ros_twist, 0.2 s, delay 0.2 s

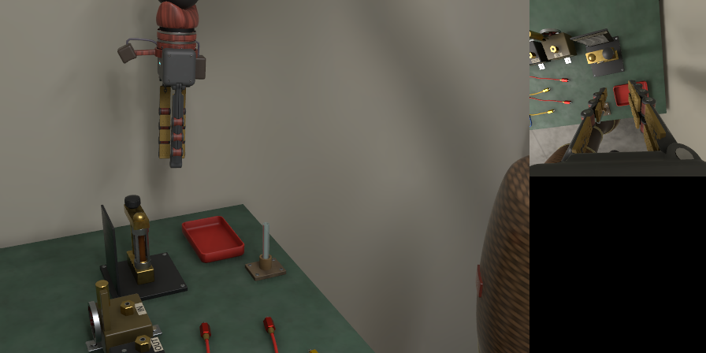R 728 -30 211, 3 11 -99, 44 -89 -8, 42. Camera 369 988 654, 18 -89 -42, -98 -20 1

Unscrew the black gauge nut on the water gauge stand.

twist: {linear: {x: 0.095, y: 0.076, z: -0.016}, angular: {x: -0.17, y: 0.08, z: 0.04}}
gripper: {position: 0.042}
